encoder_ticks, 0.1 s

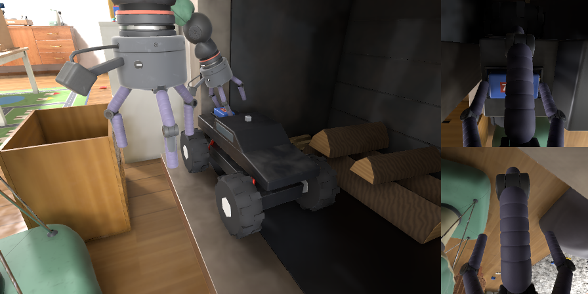R joints 24 24 24 113 -65 20 -10, 385 -318 269, 1 -1 -100, 74 -67 1, 102. L joints -10 87 -4 58 -46 23 63, 746 -32 196, 41 -10 -91, 25 -94 22, 88. Torso joints 35. Camera 258 -621 426, 54 72 -44, 80 -60 0
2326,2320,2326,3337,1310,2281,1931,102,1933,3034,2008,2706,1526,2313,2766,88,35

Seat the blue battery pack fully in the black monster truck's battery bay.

2326,2321,2324,3337,1313,2282,1929,102,1935,3044,2010,2698,1518,2310,2772,71,35
